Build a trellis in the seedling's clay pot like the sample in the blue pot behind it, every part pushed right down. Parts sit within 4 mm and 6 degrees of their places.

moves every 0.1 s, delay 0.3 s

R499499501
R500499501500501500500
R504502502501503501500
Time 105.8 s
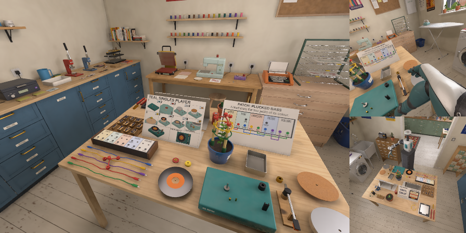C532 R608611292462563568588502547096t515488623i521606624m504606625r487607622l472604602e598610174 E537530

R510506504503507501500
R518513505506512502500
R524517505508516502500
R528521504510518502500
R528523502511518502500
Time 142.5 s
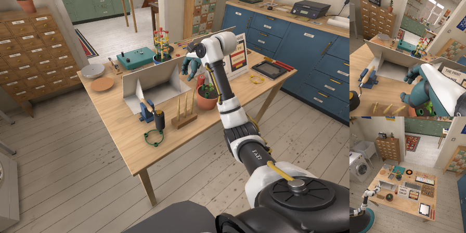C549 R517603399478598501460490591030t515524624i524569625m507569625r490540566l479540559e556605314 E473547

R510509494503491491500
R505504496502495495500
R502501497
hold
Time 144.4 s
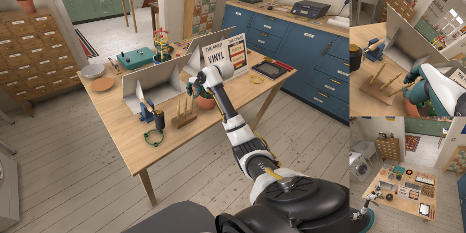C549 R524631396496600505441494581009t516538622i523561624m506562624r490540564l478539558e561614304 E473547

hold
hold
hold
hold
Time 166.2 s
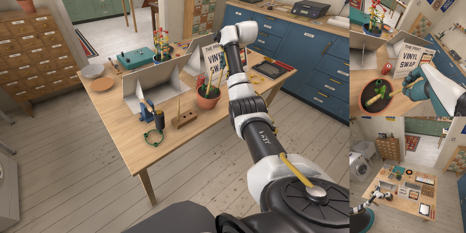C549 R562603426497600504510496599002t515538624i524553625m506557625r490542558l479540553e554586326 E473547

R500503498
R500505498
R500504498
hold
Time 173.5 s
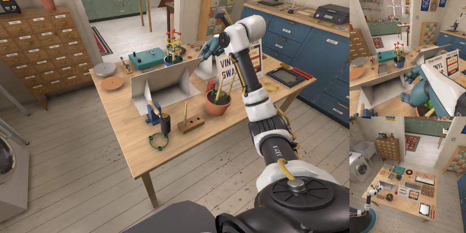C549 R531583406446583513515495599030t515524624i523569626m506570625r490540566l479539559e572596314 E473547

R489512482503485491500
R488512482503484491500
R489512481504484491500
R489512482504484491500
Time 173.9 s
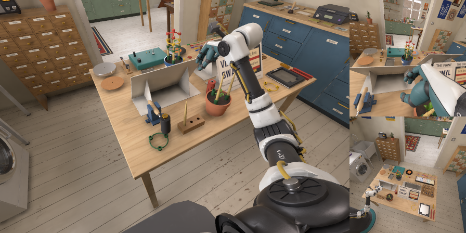C549 R527589399455589506493489599030t515524624i523569626m506570625r490540566l479539559e575598311 E473547

R489512482504484491500
R488512482503484491500
R488513481503485491500
R488512481504485491500
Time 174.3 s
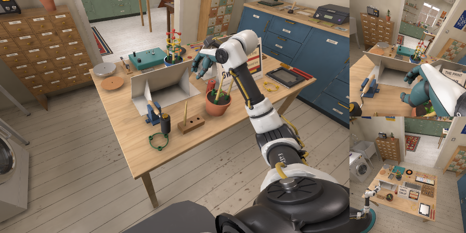C549 R523595392466594502469486594030t515524624i523569626m506570625r490540566l479539559e576600309 E473547

R489512481504484491500
R489512482503484491500
R489512482503485491500
R488513481503485491500
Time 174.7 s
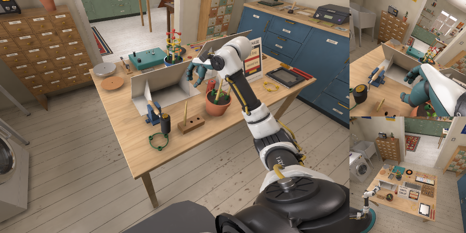C549 R519601385478597501448487585030t515524624i523569626m506570625r490540566l479539559e575603307 E473547

R489513482504485491500
R490511484503486492500
R492508487502489493500
R495504491501493496500
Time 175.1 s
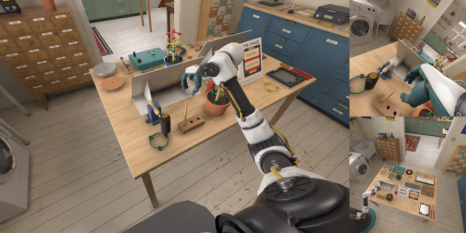C549 R516607378490599502430491571030t515524624i523569626m506570625r490540566l479539559e571608305 E473547

hold
hold
hold
R499498499
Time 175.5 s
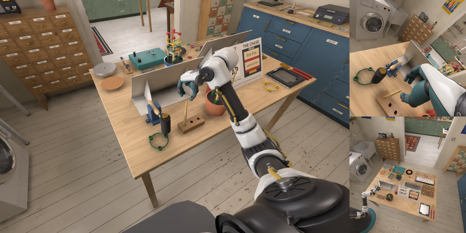C549 R514610375496600504423494563030t515524624i523569626m506570625r490540566l479539559e568610304 E473547

hold
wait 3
R500506500t500503500i500498500
R501516501t500507499i500496499m500497499r500500499l500500499
R501529501500501500500t500502500i500498500m500499500r500500501l501500500
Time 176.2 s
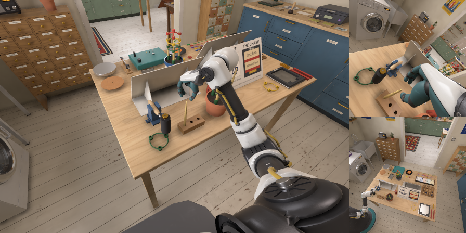C549 R514610375496600503423494563030t515524624i523569626m506570625r490540566l479539559e568610304 E473547

R500538500t500505499i500497499m500497500r500500499l500500499
R499541499t500499500i501500500m500501500r500500501l500500501
R499537499t500505499i500498500m500498500r500500499l500500499
R499528499t500499500i500501500m500500501r500500501l500500501
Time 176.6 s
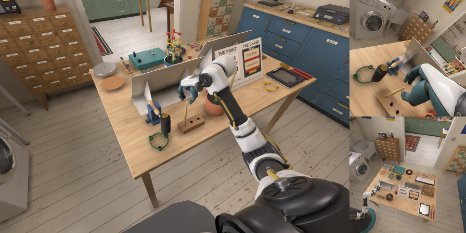C549 R514620375495600503423494564023t515529624i523566625m506568625r490540566l479539559e568614300 E473547

R499519499t500504499i499498499m500497499r500500499l500500499
R499509499t500497501i500501500m500499500r500500501l500500501
R500503499
hold
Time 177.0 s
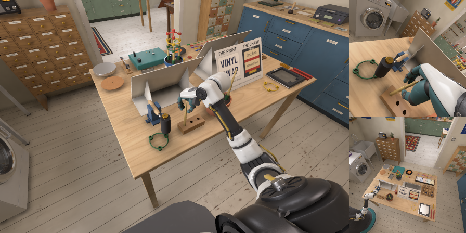C549 R514633376495600503423494564020t515531623i523565625m506567625r490540565l479539559e567619294 E473547

hold
hold
hold
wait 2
R499498500
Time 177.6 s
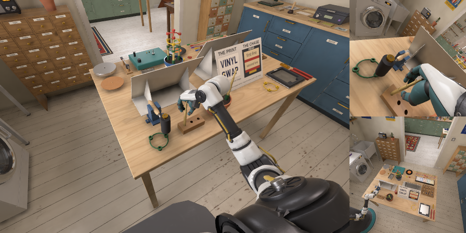C549 R515634376495600503423494564023t515528624i524566625m506566625r490540566l479539560e567619294 E473547

hold
R499498499
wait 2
Rt500505500i500496500m500495500
hold
Rt500505500i500496500m500495500
Rt500505500i500496500m500495500
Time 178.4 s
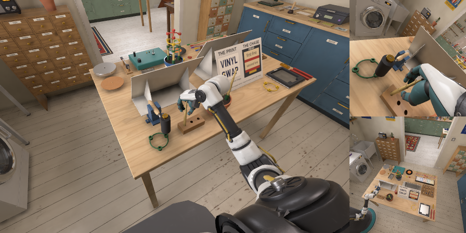C549 R514634376495600504423494564022t515528624i524566625m506566625r490540566l479539560e567619294 E473547

Rt500504500i500496500m500495500
Rt500505500i500496500m500495500
Rt500505500i500496500m500495500
Rt499500500i500495500m500495500
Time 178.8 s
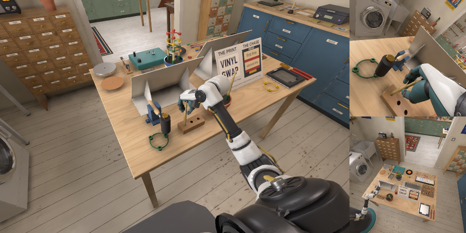C549 R514634376495600504423494564009t515535625i524560625m506559625r490540566l479539560e567619294 E473547

Rt500504498i499499499m500499499r500500499
Rt501509497i499498499m500498498r500500497l501500497
Rt501510497
Ri500496499m500497499r500500497
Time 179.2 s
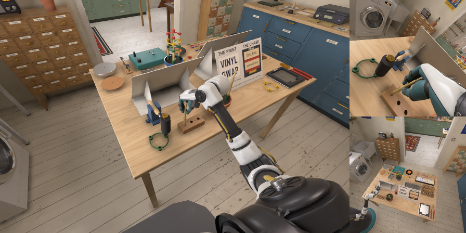C549 R514634376495600504423494564004t515536625i524556626m506554626r490540566l479539560e567619294 E473547

Rt500507498r500500497l500500497
Rm499496498
Rr499500497l500500498
R499497499l500501498
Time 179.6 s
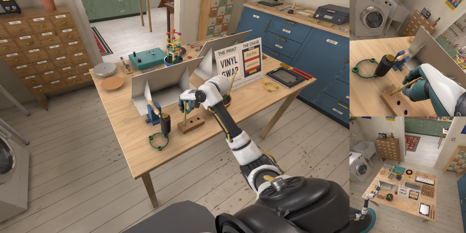C549 R514634376495600503423494564003t515539624i524557626m507555625r491540563l479539557e567619294 E473547

R499490499
R499482499t501506498i498496498m500498499r500501498
R500474499l500501499
R501468501t501504499i499497499m500499500r500502499
